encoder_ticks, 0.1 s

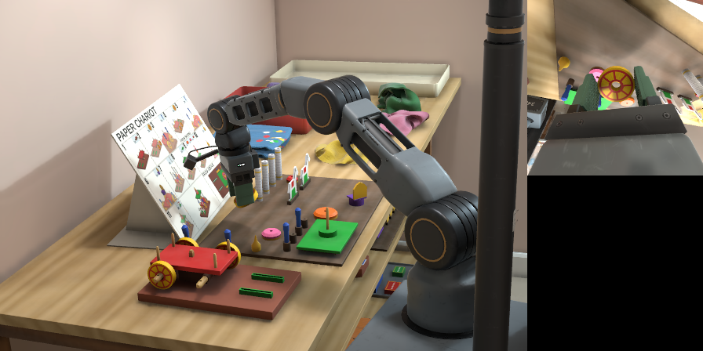R joints 20 50 60 -4 72 -64, 602 -217 98, -6 -5 -100, 71 -71 -1, 55. Torso joints 408. Base. Camera -351 1333 815, 47 -81 -35, -87 -48 -5
2280,2615,2732,1997,2872,1320,55,408,0,0,2048

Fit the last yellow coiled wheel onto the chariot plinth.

2201,2591,2767,1929,2904,1362,50,408,0,0,2048
